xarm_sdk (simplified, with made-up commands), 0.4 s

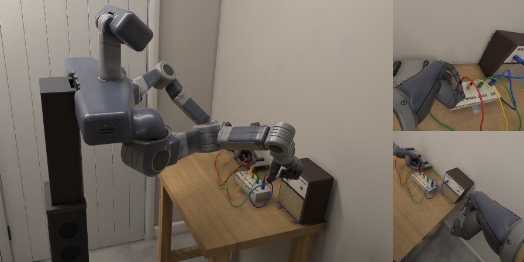R 501 -222 254, -7 20 -98, 94 34 0, 15, tips 18 26 106, 17 68 108, 6 44 74, -10 40 66, -21 39 60. L 631 145 77, 6 -72 -69, -100 -9 0, 2, tips 20 -34 107, 21 -56 108, 6 -46 63, -10 -43 55, -22 -42 50. Base. Camera -156 -1070 867, 37 84 -41, 93 -37 7
right.set_servo_cartesian([501.1, -222.3, 253.6, -179.9, -12.2, 110.1])
right.set_gripper_position(131)
right.move_thumb(17.5, 25.9, 106.1)
right.move_index(17.2, 67.8, 107.6)
right.move_middle(6.4, 43.6, 74.4)
right.move_ring(-9.9, 40.2, 66.2)
right.move_little(-21.5, 39.2, 59.8)
left.set_servo_cartesian([631.5, 144.5, 77.2, -179.8, -46.2, -85.2])
left.set_gripper_position(15)
left.move_thumb(19.7, -33.8, 106.7)
left.move_index(21.1, -55.6, 107.9)
left.move_middle(6.3, -45.5, 62.9)
left.move_ring(-9.7, -43.3, 55.2)
left.move_little(-22.0, -42.1, 50.3)
base.move(0.0, 0.0, 0.0)

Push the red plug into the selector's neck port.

right.set_servo_cartesian([501.2, -222.2, 253.5, -179.9, -12.3, 110.1])
right.set_gripper_position(134)
right.move_thumb(17.4, 25.8, 106.0)
right.move_index(17.2, 68.4, 107.2)
right.move_middle(6.3, 43.9, 74.5)
right.move_ring(-10.0, 40.3, 65.7)
right.move_little(-21.2, 39.2, 59.9)
left.set_servo_cartesian([632.9, 146.2, 69.1, -179.0, -46.6, -85.7])
left.set_gripper_position(0)
left.move_thumb(21.3, -46.0, 99.8)
left.move_index(20.9, -44.3, 100.3)
left.move_middle(6.3, -45.3, 62.4)
left.move_ring(-9.8, -43.6, 55.1)
left.move_little(-21.4, -41.3, 50.8)
base.move(0.1, 0.1, 0.0)
